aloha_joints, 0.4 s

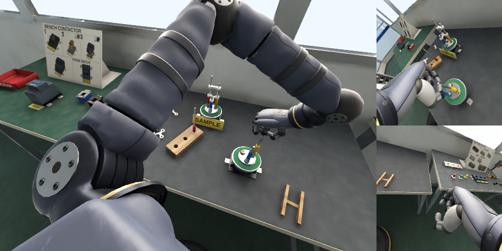R joints 26 132 -48 131 135 -19 -6, 360 -400 241, 0 26 -97, 100 0 0, 11, tips 17 28 106, 18 66 108, 6 43 74, -10 40 66, -21 39 59. L joints 116 16 -126 95 103 -97 160, 509 159 198, 0 0 -100, 6 -100 0, 0, tips 18 -37 105, 19 -54 108, 7 -43 69, -9 -40 61, -21 -40 55. Torso joints 675. Base. Head 50 47. Camera 102 60 607, 44 52 -73, 76 -65 0
[2.033, 0.273, -2.197, 1.656, 1.794, -1.693, 2.796, 0.00, 0.018, -0.037, 0.105, 0.019, -0.054, 0.108, 0.007, -0.043, 0.069, -0.009, -0.040, 0.061, -0.021, -0.040, 0.055, 0.447, 2.300, -0.833, 2.279, 2.356, -0.335, -0.110, 0.12, 0.017, 0.028, 0.106, 0.018, 0.066, 0.108, 0.006, 0.043, 0.074, -0.010, 0.040, 0.066, -0.021, 0.039, 0.059, 0.675, 0.000, 0.000, 0.000, 0.865, 0.818]

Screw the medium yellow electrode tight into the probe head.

[2.107, 0.473, -2.206, 2.013, 1.317, -1.423, 2.240, 0.00, 0.020, -0.052, 0.097, 0.022, -0.038, 0.097, 0.007, -0.043, 0.065, -0.009, -0.040, 0.058, -0.021, -0.041, 0.053, 0.445, 2.302, -0.829, 2.280, 2.357, -0.336, -0.107, 0.11, 0.017, 0.029, 0.106, 0.018, 0.066, 0.108, 0.006, 0.043, 0.074, -0.010, 0.040, 0.065, -0.021, 0.039, 0.059, 0.674, 0.000, 0.000, 0.000, 0.865, 0.818]
